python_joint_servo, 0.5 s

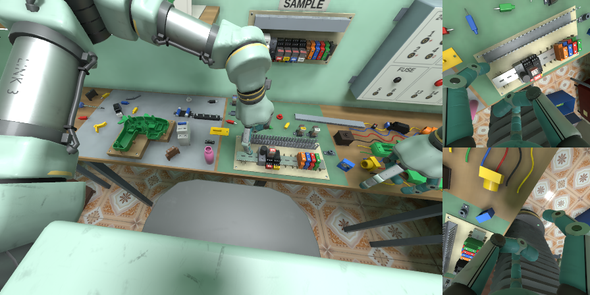R joints 107 84 -98 130 -123 118 7, 325 -401 80, 0 0 -100, -100 1 0, 78, tips 0 26 106, 50 29 147, -50 29 147. L joints 115 12 -108 111 -93 65 -7, 411 -67 105, 5 -27 -96, 10 -95 28, 79, tips 0 -26 102, 50 -29 146, -50 -29 147. Torso joints 245. Base. Head 7 55. Camera 97 7 470, 57 7 -82, 12 -99 0
right.servo_j([1.875, 1.464, -1.715, 2.260, -2.142, 2.055, 0.115])
right.gripper.move(0.078)
right.move_thumb(0.000, 0.026, 0.106)
right.move_index(0.050, 0.029, 0.147)
right.move_middle(-0.050, 0.029, 0.147)
left.servo_j([2.001, 0.216, -1.877, 1.938, -1.622, 1.132, -0.131])
left.gripper.move(0.079)
left.move_thumb(0.000, -0.026, 0.102)
left.move_index(0.050, -0.029, 0.146)
left.move_middle(-0.050, -0.029, 0.147)
torso.move(0.245)
base.move(0.000, 0.000, 0.000)
head.move(0.122, 0.953)

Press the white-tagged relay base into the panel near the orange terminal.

right.servo_j([1.874, 1.465, -1.715, 2.259, -2.143, 2.054, 0.113])
right.move_index(0.050, 0.028, 0.147)
left.servo_j([2.044, 0.718, -1.989, 2.129, -1.667, 1.065, -0.261])
left.move_thumb(0.000, -0.027, 0.104)
